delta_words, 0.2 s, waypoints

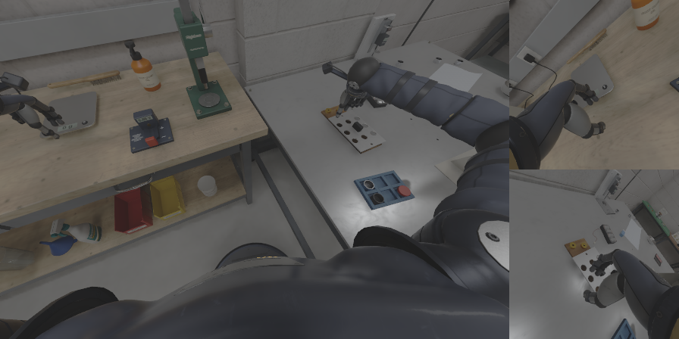R 337 447 536, 0 100 0, 62 0 78, 39, tips 15 19 124, 24 74 125, 6 73 125, -10 40 66, -21 40 59. L -598 372 369, 0 100 0, 44 0 -90, 45, tips 15 -17 124, 23 -76 125, 6 -77 126, -10 -40 66, -22 -39 59. Base. Camera 1356, 0 86 51, 100 0 0

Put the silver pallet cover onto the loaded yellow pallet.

R right 49 down 22 away 16 cw 10 open 1t500500500i500500500m500500500r500500500l499500499 L right 0 close 1t500501500r500500499l501500499 B500500500
